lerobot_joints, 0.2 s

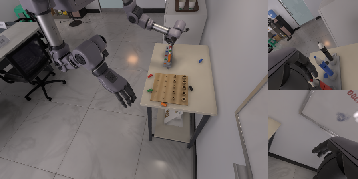R joints -11 4 136 2 -88 3, 380 -281 357, 0 0 -100, 100 0 0, 96, tips 15 -12 123, 26 105 124, 5 106 125, -16 106 122, -40 102 103. L joints 10 14 64 -12 -100 135, 346 477 134, 1 0 -100, 76 -65 1, 19, tips 15 -30 124, 22 -64 125, 5 -64 125, -11 -40 66, -27 -37 59. Torso joints 668. Base. Camera 658 -564 849, -38 51 -77, 87 49 -10
{"right_j1.pos": -11.1, "right_j2.pos": 3.6, "right_j3.pos": 136.3, "right_j4.pos": 2.2, "right_j5.pos": -88.1, "right_j6.pos": 2.5, "right_grip.pos": 100, "right_thumb_x.pos": 15.0, "right_thumb_y.pos": -12.1, "right_thumb_z.pos": 123.1, "right_index_x.pos": 25.9, "right_index_y.pos": 105.4, "right_index_z.pos": 124.4, "right_middle_x.pos": 5.0, "right_middle_y.pos": 106.3, "right_middle_z.pos": 125.3, "right_ring_x.pos": -16.1, "right_ring_y.pos": 106.2, "right_ring_z.pos": 121.7, "right_little_x.pos": -39.7, "right_little_y.pos": 102.0, "right_little_z.pos": 103.2, "left_j1.pos": 9.6, "left_j2.pos": 13.5, "left_j3.pos": 64.1, "left_j4.pos": -12.4, "left_j5.pos": -100.0, "left_j6.pos": 134.9, "left_grip.pos": 20, "left_thumb_x.pos": 14.8, "left_thumb_y.pos": -29.5, "left_thumb_z.pos": 124.2, "left_index_x.pos": 21.9, "left_index_y.pos": -63.6, "left_index_z.pos": 125.1, "left_middle_x.pos": 5.0, "left_middle_y.pos": -63.7, "left_middle_z.pos": 125.4, "left_ring_x.pos": -11.3, "left_ring_y.pos": -40.3, "left_ring_z.pos": 66.0, "left_little_x.pos": -27.0, "left_little_y.pos": -37.4, "left_little_z.pos": 59.4, "t1.pos": 667.8, "forward.pos": 0.0, "left.pos": 0.0, "turn_left.pos": 0.0}

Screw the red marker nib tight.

{"right_j1.pos": -11.2, "right_j2.pos": 3.7, "right_j3.pos": 136.3, "right_j4.pos": 2.3, "right_j5.pos": -88.2, "right_j6.pos": 2.6, "right_grip.pos": 100, "right_thumb_x.pos": 15.0, "right_thumb_y.pos": -12.0, "right_thumb_z.pos": 123.1, "right_index_x.pos": 25.9, "right_index_y.pos": 105.4, "right_index_z.pos": 124.4, "right_middle_x.pos": 5.0, "right_middle_y.pos": 106.3, "right_middle_z.pos": 125.3, "right_ring_x.pos": -16.1, "right_ring_y.pos": 106.2, "right_ring_z.pos": 121.8, "right_little_x.pos": -39.7, "right_little_y.pos": 102.0, "right_little_z.pos": 103.2, "left_j1.pos": 17.3, "left_j2.pos": 15.9, "left_j3.pos": 54.3, "left_j4.pos": -0.4, "left_j5.pos": -106.5, "left_j6.pos": 153.4, "left_grip.pos": 20, "left_thumb_x.pos": 14.8, "left_thumb_y.pos": -29.7, "left_thumb_z.pos": 124.2, "left_index_x.pos": 21.5, "left_index_y.pos": -63.7, "left_index_z.pos": 125.0, "left_middle_x.pos": 5.0, "left_middle_y.pos": -63.6, "left_middle_z.pos": 125.4, "left_ring_x.pos": -11.5, "left_ring_y.pos": -40.3, "left_ring_z.pos": 65.6, "left_little_x.pos": -27.3, "left_little_y.pos": -37.3, "left_little_z.pos": 58.9, "t1.pos": 667.8, "forward.pos": 0.0, "left.pos": -0.2, "turn_left.pos": 0.0}
